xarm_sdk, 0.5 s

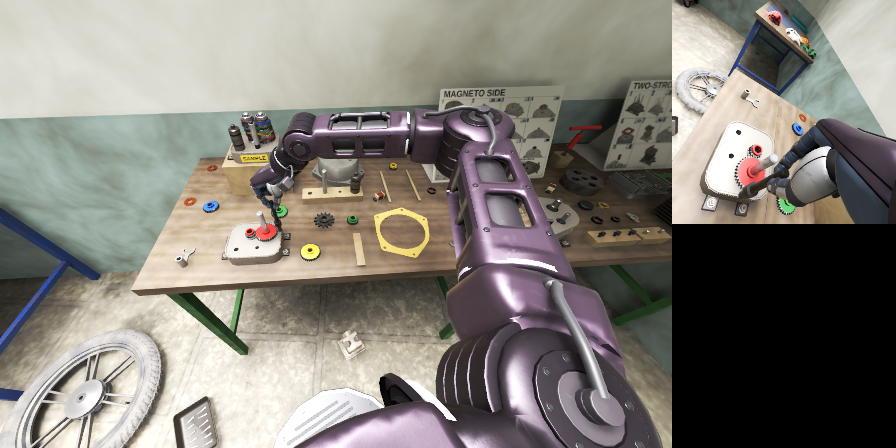R 545 -99 167, 0 -1 -100, 71 71 -1, 0, tips 12 29 104, 13 47 106, 6 38 53, -8 36 47, -18 35 43. Base. Head -29 49. Camera 120 -40 556, 58 -31 -75, -48 -88 0
arm.set_servo_cartesian([544.6, -98.9, 167.1, -179.6, 0.0, 135.0])
arm.set_gripper_position(2)
arm.move_thumb(12.4, 29.4, 104.5)
arm.move_index(13.4, 46.6, 105.8)
arm.move_middle(5.6, 37.8, 53.0)
arm.move_ring(-8.1, 35.8, 47.1)
arm.move_little(-18.3, 35.5, 42.7)
base.move(0.0, 0.0, 0.0)
head.move(-28.5, 48.7)

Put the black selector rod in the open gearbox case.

arm.set_servo_cartesian([553.3, -29.6, 149.8, -179.8, -0.1, 150.1])
arm.set_gripper_position(0)
arm.move_thumb(14.4, 43.7, 99.8)
arm.move_index(15.8, 32.4, 100.2)
arm.move_middle(5.6, 37.8, 52.8)
arm.move_ring(-8.2, 35.5, 47.2)
arm.move_little(-18.1, 35.5, 42.6)
